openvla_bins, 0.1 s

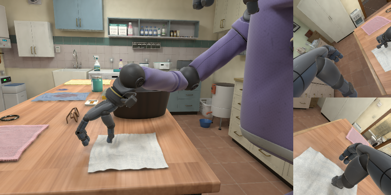R -138 117 514, -2 97 24, -99 1 -13, 47, tips 17 9 105, 26 72 107, 7 72 107. L 128 -146 279, -1 97 23, 92 -8 39, 83, tips 17 11 104, 26 -92 107, 7 -92 107. Camera 274, 2 -97 -23

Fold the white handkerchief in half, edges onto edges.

127 131 129 128 128 128 145 128 128 128 128 128 128 128 128 128 128 128 128 128 128 128 255 128 128 128 128 128 128 128 128 128
